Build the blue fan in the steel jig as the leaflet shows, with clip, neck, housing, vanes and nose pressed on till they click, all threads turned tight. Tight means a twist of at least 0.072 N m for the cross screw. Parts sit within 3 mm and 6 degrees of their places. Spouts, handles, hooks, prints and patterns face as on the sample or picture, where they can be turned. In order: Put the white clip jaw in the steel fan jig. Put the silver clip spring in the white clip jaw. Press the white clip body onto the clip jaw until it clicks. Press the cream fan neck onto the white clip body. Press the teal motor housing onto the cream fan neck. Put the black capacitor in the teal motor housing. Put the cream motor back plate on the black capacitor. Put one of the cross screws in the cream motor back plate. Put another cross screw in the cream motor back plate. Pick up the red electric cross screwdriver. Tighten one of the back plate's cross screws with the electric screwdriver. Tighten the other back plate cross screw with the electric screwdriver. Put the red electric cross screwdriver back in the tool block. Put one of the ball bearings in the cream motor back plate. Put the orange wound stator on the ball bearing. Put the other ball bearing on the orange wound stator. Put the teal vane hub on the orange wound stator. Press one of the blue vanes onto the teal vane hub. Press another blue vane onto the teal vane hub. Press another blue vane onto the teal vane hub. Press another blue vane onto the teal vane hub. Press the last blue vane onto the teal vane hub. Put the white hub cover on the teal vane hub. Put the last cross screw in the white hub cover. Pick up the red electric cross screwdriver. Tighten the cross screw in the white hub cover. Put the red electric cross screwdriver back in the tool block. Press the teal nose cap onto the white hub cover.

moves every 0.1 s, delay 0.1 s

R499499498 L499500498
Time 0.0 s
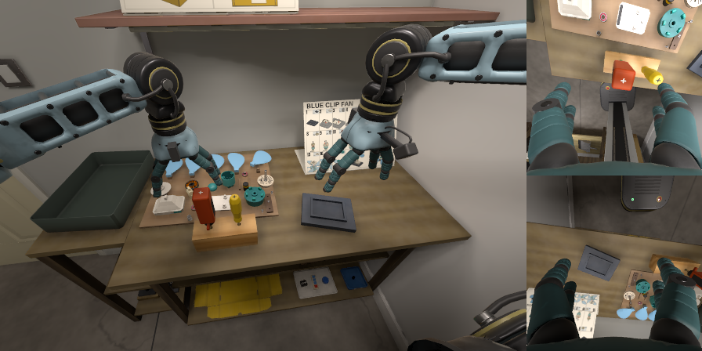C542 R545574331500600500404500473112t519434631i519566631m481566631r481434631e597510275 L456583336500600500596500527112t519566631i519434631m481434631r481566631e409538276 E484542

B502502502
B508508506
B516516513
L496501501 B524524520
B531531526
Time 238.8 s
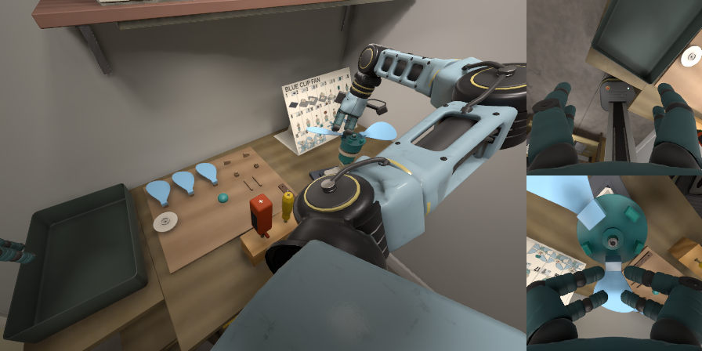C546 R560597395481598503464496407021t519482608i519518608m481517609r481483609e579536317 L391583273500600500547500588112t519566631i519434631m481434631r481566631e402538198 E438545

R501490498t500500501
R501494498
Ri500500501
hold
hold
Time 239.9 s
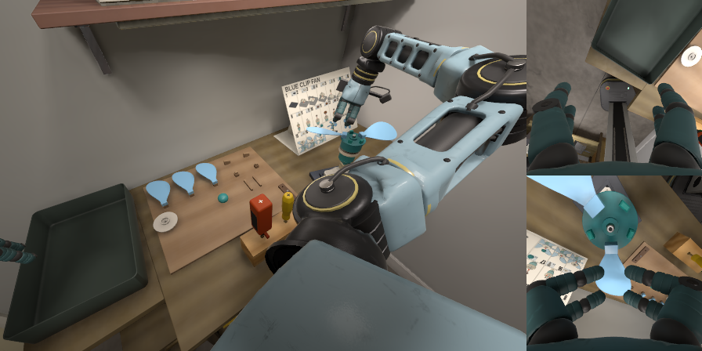C546 R558587395481598503463496407022t519481609i519519609m481519609r481481609e578534317 L391583273500600500547500588112t519566631i519434631m481434631r481566631e402538198 E438545

R449497496500508500500e493491505
R438515495501510500500e492494509
R433527495501511500500e490498514
R430533495501511500500
R429535495501511500500
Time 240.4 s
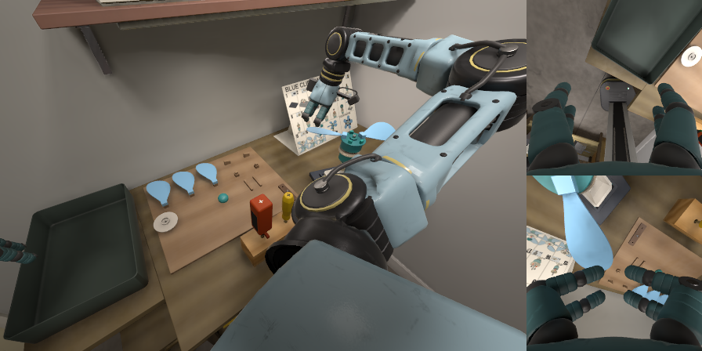C546 R531591394484598506449497414022t519481609i519519609m481519609r481481609e574530321 L391583273500600500547500588112t519566631i519434631m481434631r481566631e402538198 E438545

R429535495501511500500
R429534495501512500500
R428534495500512500500
R428535495500511500500
R428536494501511501500
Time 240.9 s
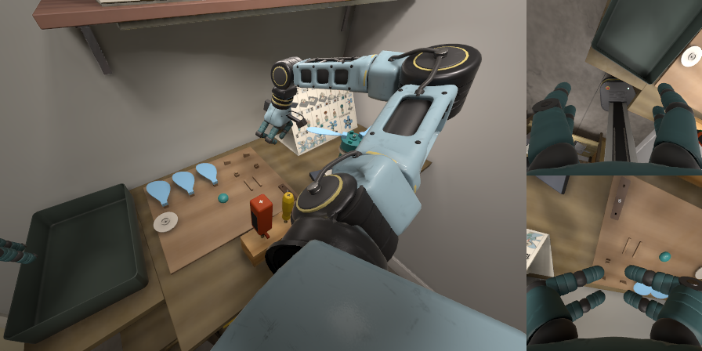C546 R504604392487599509437498423022t519481609i519519609m481519609r481481609e566534332 L392583273500600500547500588112t519566631i519434631m481434631r481566631e402538198 E438545

R428535495501511501500
R429535495501512500500
R429535495501512500500
R429536495501512500500
R430537495501512500500
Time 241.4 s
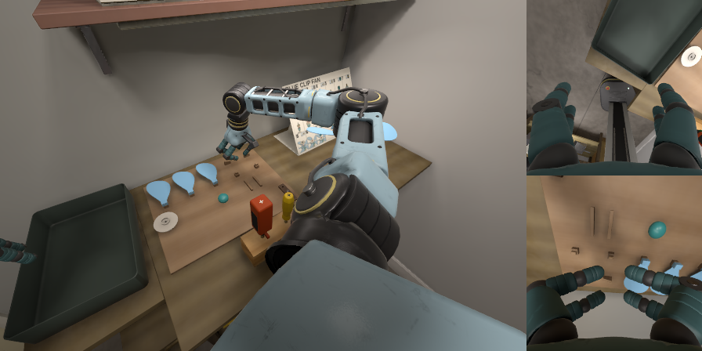C546 R473620391489599511424499434022t519481609i519519609m481519609r481481609e548556347 L392583273500600500547500588112t519566631i519434631m481434631r481566631e402538198 E438545

R438539495501510500500
R449541495502508499500
R466537496502505500500t500499500
R482530497502503500500
R493518498
